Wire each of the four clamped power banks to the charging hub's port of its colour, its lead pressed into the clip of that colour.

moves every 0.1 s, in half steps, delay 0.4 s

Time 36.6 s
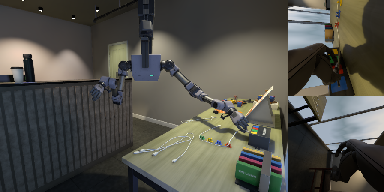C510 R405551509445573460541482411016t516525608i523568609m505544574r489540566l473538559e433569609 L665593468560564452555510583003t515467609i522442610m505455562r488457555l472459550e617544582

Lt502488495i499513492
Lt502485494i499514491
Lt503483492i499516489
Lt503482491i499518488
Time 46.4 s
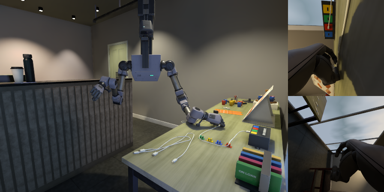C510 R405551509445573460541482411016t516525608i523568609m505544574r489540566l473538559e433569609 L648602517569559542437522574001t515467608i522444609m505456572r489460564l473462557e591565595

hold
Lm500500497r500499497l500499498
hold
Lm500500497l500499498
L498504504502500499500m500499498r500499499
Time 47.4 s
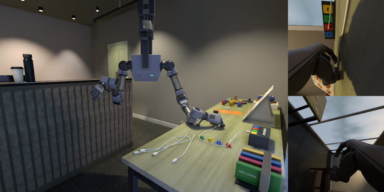C510 R405551509445573460541482411016t516525608i523568609m505544574r489540566l473538559e433569609 L648602517570558542437522574002t515466608i522444610m505455563r488459556l473461552e590565595

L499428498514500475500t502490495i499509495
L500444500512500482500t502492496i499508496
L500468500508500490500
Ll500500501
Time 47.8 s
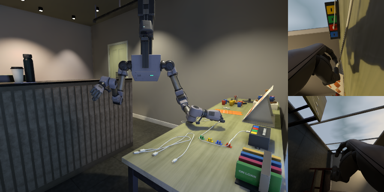C510 R405551509445573460541482411016t516525608i523568609m505544574r489540566l473538559e433569609 L647591518576545546440523576002t515467609i522445610m505455562r488457555l472460551e590565594

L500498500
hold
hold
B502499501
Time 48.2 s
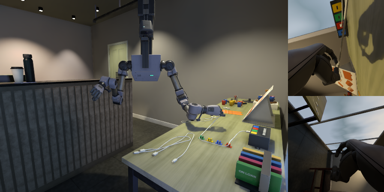C510 R405551509445573460541482411016t516525608i523568609m505544574r489540566l473538559e433569609 L647580517581533549443524578002t515467609i522445610m505455562r488457555l472459550e591564593

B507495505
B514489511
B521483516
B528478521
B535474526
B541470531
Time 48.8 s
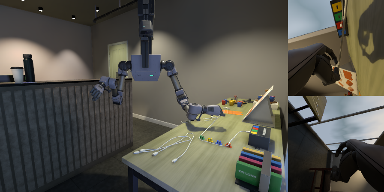C510 R405551507445573460542482411016t516525608i523568609m505544574r489540566l473538559e432569607 L647580518581532550442524578002t515467609i522445610m505455562r488457555l472459551e590564593

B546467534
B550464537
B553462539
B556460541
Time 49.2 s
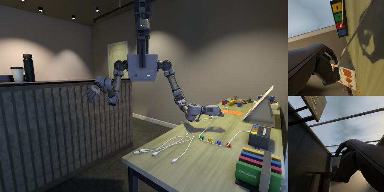C510 R402551491448573456547482414016t516525608i523568609m505544574r489540566l473538559e423569592 L643580516577533554438524574002t515467609i522445610m505455562r488457555l472459551e582564587

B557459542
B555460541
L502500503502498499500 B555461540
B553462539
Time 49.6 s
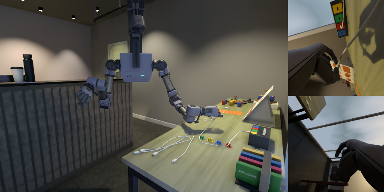C510 R400551461453573451556482419016t516525608i523568609m505544574r489540566l473538559e410569564 L637580512571533562430524567002t515467609i522445610m505455562r488457555l472459551e569564576

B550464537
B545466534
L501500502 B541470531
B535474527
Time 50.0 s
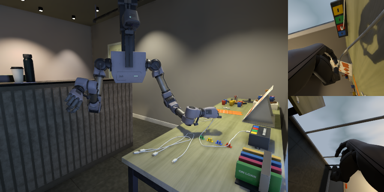C510 R402551426459573445566482427016t516525608i523568609m505544574r489540566l473538559e399569529 L631580507562532571422524557002t515467609i522445610m505455562r488457555l472459551e555564562

B529478522
B523482517
B516488512
B508494506
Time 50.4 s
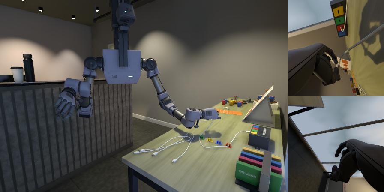C510 R407551397465573441573482434016t515525608i523568609m505544574r489540566l473538559e393569500 L626580501554532578416524549002t515467609i522445610m505455562r488457555l472459551e544564548

hold
hold
hold
hold
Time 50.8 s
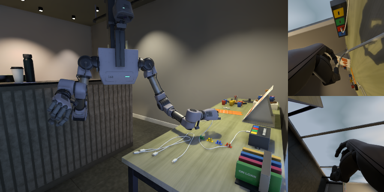C510 R411550382469573439577482439016t515525608i523568609m505544574r489540566l473538559e391569484 L623580498550532581413524544002t515467609i522445610m505455562r488457555l472459551e540564540

hold
Lt502491495i499507496m500500501
hold
hold
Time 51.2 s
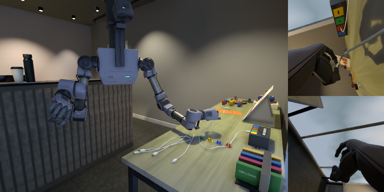C510 R411551382469573440577482439016t516525608i523568609m505544574r489540566l473538559e391569484 L624580498550532581413524544002t515467609i522445610m505455562r488457555l472459551e539564540

L499486491502506499500
L496468481500512497500
L493444469501520494500
L492424457503530493500
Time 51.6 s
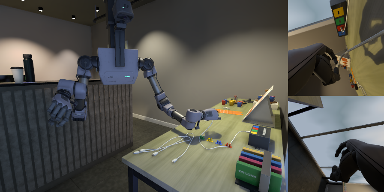C510 R411551382469573439577482439016t516525608i523568609m505544574r489540566l473538559e391569483 L624580498550532581413524544002t515467609i522445610m505455563r488457555l472459551e539564540

L490410451503536493500
L490406448504536492500t503489494i499508495
L490406448504536492500t503487493i499510494
L491404445504538492500t503485492i499512493
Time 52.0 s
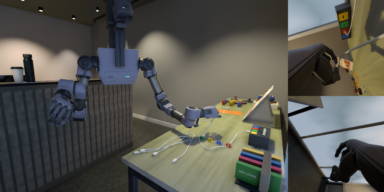C510 R411551381469573439577482439016t515525608i523568609m505544574r489540566l473538559e391569483 L623573494557530576418526551002t515467609i522445610m505455563r488457555l472459551e539564541

L491412445504538492500t504484491i499513491
L490420441504538492500t504482490i499515490
L488434428503540490500t504481489i499516489
L488446418503542490500
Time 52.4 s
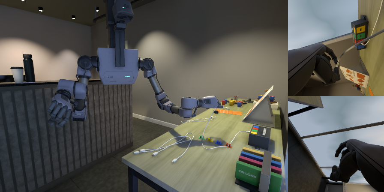C510 R411551381469573439577482439016t516525608i523568609m505544574r489540566l473538559e391569483 L622553482577525559436528572002t515467609i522445610m505455563r488457555l472459551e541563544

L488458410504542492500
L489464408504544492500
L489466405501544492500
L488470406503544493500
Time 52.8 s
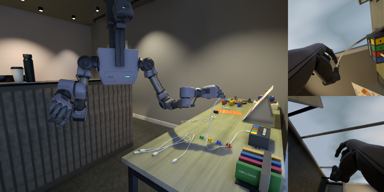C510 R411551381469573439577482439016t516525608i523568609m505544574r489540566l473538559e391569483 L620535467592518535461528588002t514467609i522445610m505455563r488457555l472459551e544562543

L477484411504542495500
L460498416502540496500
L445520426502536499500
L432536428501534502500
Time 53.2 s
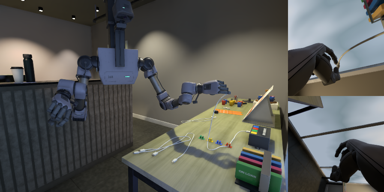C510 R411551381469573439577482439016t516525608i523568609m505544574r489540566l473538559e391569483 L618526446599512505492527596002t514467609i522445610m505455563r488457555l472459551e544561535

L427544431501532504500
L426546433501532504500
L427544434502530503500
L426544433502530503500
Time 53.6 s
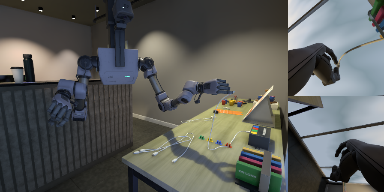C510 R411551381469573439577482439016t516525608i523568609m505544574r489540566l473538559e391569483 L610525427597508476521525595002t514467609i522445610m505455563r488457555l472459551e539563525

L426544433502532503500
L428546436502532503500
L437550442503528505500
L452558453507522507500
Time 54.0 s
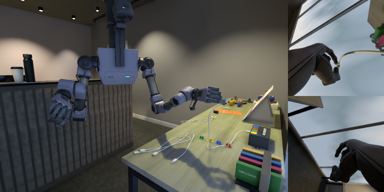C510 R411551381469573439577482439016t516525608i523568609m505544574r489540566l473538559e391569483 L594534412589510455541524588002t514467609i522445610m505455563r488457555l472459551e525566518

L480572472516514508500
L507584493522506511500
L525592507526502513500t505483490i499514491
L531592513526498513500t504485492i499512493m500500499
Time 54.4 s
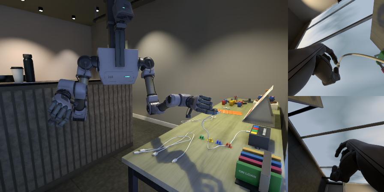C510 R411551381469573439577482439016t516525608i523568609m505544574r489540566l473538559e391569483 L578543398577512438558525578002t514467609i522445610m505455563r488457555l472459551e517566512

L532590514526496513500t503490495i499508496l500500499
L531584513525496512500
L524564510519498509500t503488493i499509494
L516542506513498505500t503489494i499508495
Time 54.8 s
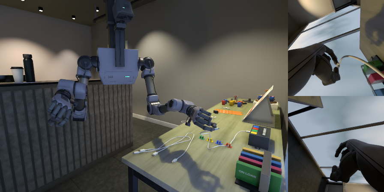C510 R411551381469573439577482439016t516525608i523568609m505544574r489540566l473538559e391569483 L577561395572527436561518577002t514467609i522445610m505455563r488457555l472459551e519565512

L507518503t503491495i499507496
hold
Ll500500501
hold
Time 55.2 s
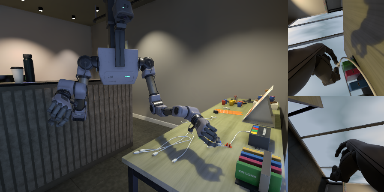C510 R411551381469573439577482439016t516525608i523568609m505544574r489540566l473538559e391569483 L584579397571543444558510581002t515467609i522445610m505455562r488457555l472459550e524564512

L500502500
L504506495505500504500
L510514490510500508500
L521522481516500513500
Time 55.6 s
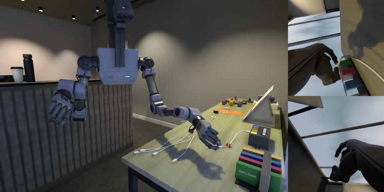C510 R411551381469573439577482439016t516525608i523568609m505544574r489540566l473538559e391569483 L585581398571545446558508581002t515467608i522445610m505455562r488457555l472459550e525564512

L528530473522500517500
L531532471519502516500t502490495i499508496m500500501
L529532472514502512500t503488494i499509495
L525524480509500506500t503486492i499511493
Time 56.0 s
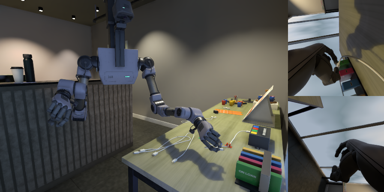C510 R411551381469573439577482439016t516525608i523568609m505544574r489540566l473538559e391569483 L586584397569551448557506582002t515467608i522445610m505455562r488457555l472459551e526563510

L518514485504500502500t503485491i499513492
L510508490501500502500t503486492i499512493
L507502493t503491495i500507496m500500499l500500499
L503500498
